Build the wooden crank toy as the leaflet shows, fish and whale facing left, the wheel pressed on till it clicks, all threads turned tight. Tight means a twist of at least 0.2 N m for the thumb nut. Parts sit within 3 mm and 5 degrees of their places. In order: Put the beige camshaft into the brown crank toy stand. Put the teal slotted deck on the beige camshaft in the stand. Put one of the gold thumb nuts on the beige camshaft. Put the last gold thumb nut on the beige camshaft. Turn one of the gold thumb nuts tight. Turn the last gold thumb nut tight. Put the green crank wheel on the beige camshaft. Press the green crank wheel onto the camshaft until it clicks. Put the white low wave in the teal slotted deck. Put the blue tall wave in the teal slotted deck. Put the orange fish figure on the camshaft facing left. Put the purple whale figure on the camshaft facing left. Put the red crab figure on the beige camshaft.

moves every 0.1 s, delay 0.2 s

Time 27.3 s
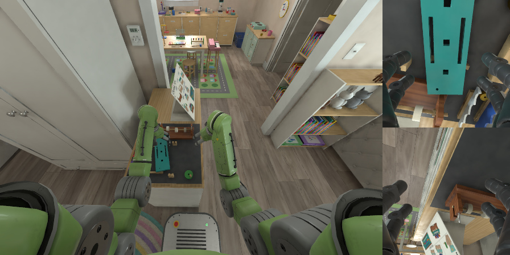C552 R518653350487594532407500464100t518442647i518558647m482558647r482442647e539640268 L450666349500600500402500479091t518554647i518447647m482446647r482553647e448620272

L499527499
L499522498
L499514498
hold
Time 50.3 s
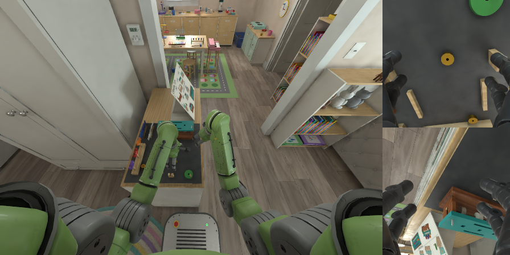C552 R516653349488595530413505451082t518452647i518550647m482550647r482450647e538639268 L474668329503600502472503404111t518563647i518436647m482437647r482563647e451619252

R482506489500465488500t500504500i500488500m500488500r500512500 L460486515507535500500t500495500i500511500m500511500r500489500
R482507489499464489500t500506500i500488500m500488500r500512500 L457485516507538502500t500494500i500511500m500511500r500488500
R482507489499463489500t500508500i500489500m500489500r500511500 L457485516507538503500t500493500i500511500m500511500r500488500
R482506489499463490500t500512500i500495500m500495500r500505500 L457484516508538503500t500492500i500512500m500512500r500488500
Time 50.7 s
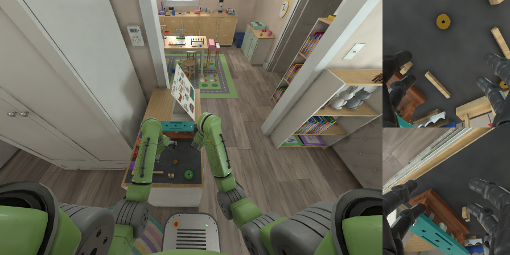C552 R509657345491597524449517416063t518457647i518536647m482536647r482464647e536638267 L459664336506599509430511429090t518555647i518449647m482450647r482550647e449624254

R482506489498463491500t500512500i500496500m500496500r500505500 L457484516508538504500t500491500i500512500m500512500r500488500
R482506489498463492500t500503500i500493499m500493499r500507499 L457485516508538505500t500491500i500512500m500512500r500488500
R482507489498463492500t500511497i500478494m500478494r500522494 L456485516509538506500t500491500i500512500m500511500r500489500
R482507489498462493500t500501500i500498500m500498500r500502500 L456485516510537506500t500491500i500505500m500505500r500495500
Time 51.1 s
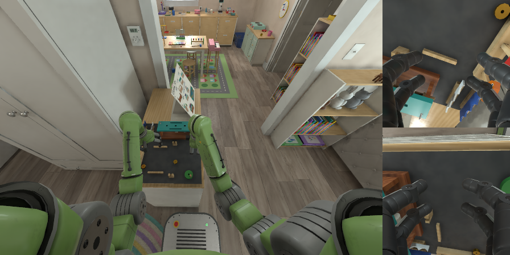C552 R502660340493598517504518402042t518470647i518528647m482528647r482472647e533635266 L441657344509598517403512480066t518545647i518463647m482464647r482536647e445625260

R483506489498462493500t500502500i500506501m500506501r500494501 L457484516510537507500t500488500i500505500m500505500r500496500
R483506489497462494500 L458485515509536508500t500492500i500501500m500501500r500499500
R482507489497462495500i500506501m500506501r500494501 L460485514509534508500t500496499i500510498m500510498r500490498e481499526
R482507489497463496500 L466487513509529507500t500498500i500502500m500501500r500499500e482499523
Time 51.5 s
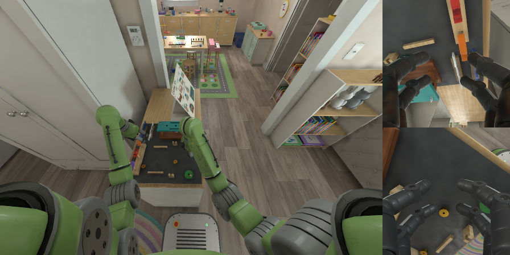C552 R495663336497599511558511420034t518473646i518523646m482523646r482477646e530633266 L423650351512596524407502536045t518532647i518471647m482472647r482528647e438625268

R482507489497463496500 L472490510507524507500t500497499i500504499m500504499r500497499e485499519
R483506489496462496500 L479492507505518506500t500490498i500510497m500510497r500490497
R483507489496462497500 L485495504504512504500t500500501i500498500m500498500r500501500
R482507489496462498500 L492497501503506502500t500500501i500495501m500495501r500505501
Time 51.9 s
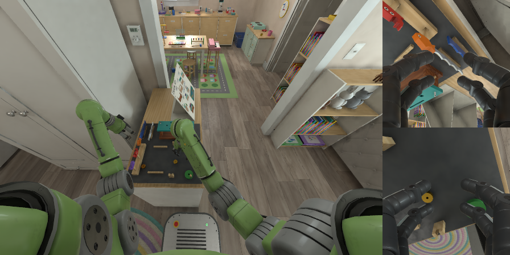C552 R488666331499600504593502464037t518473646i518526647m482526647r482474647e528629266 L409644357513595530430488570036t518528646i518476646m482477646r482524646e430623276

R483507489495463499500
R484506490495466499500 Lr500504501
R486505492496471500500
R489504493497478500500
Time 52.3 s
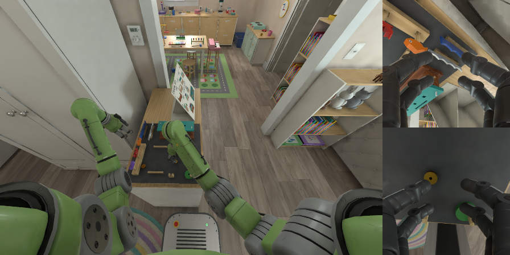C552 R481669327502600497598499519037t518473646i518526647m482526647r482474647e524625267 L407643358513594532436484575036t518527647i518474646m482474646r482526646e428623278

R493503494498484500500
R496501497499492500500
hold
R499500499500500501500
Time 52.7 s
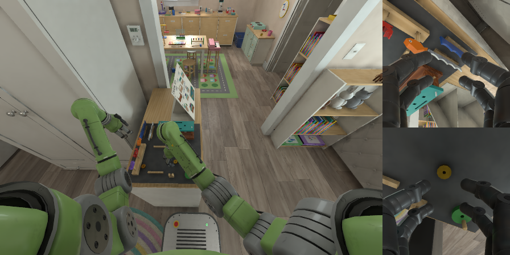C552 R477670325504600494588500548037t518473646i518526647m482526647r482474647e521623268 L407643358513594532436484575037t518527647i518474646m482474646r482526647e428623277

hold
hold
R498508498500505499500
R498515497500509499500
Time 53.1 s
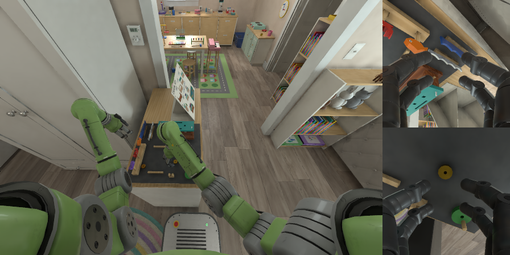C552 R477670325503600494588500548037t518473646i518526647m482526647r482474647e521623268 L407643358513594532436484575037t518527647i518474646m482474646r482526647e428623277

R497520497501512500500
R498522498501512500500
R499521498500508500500
R499517499500504500500
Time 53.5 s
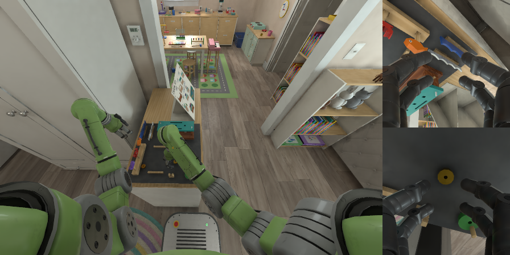C552 R476677324503600494593500536037t518473646i518526647m482526647r482474647e521626268 L407643358513594532436484575037t518527647i518474646m482474646r482526647e428623277

R499511499
hold
R499500498
hold
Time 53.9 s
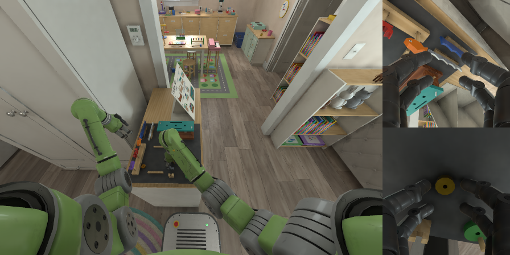C552 R476683324503600493595500530038t518473646i518527647m482526647r482474647e521629268 L407643358513594532436484575037t518527647i518474646m482474646r482526647e428623277

Rt500502501i500497500m500497500r500503500
Rt500504501i500495500m500495500r500505500
Rt500504500i500495500m500495500r500505500
Rt500506500i500495500m500495500r500505500
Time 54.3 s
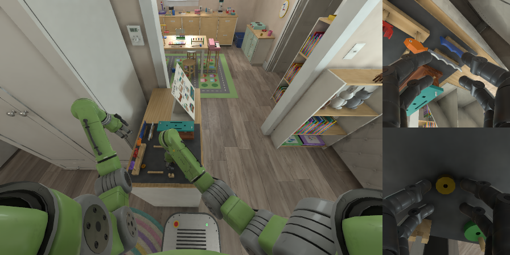C552 R476683324502600493595500531036t518474647i518525647m482525647r482475647e522629267 L407643358513594532436484575037t518527647i518474646m482474646r482526647e428623277

Rt500506500i500495500m500495500r500505500
Rt500505500i500495500m500495500r500505500
Rt500506500i500495500m500495500r500505500
Rt500501500i500499500m500495500r500505500
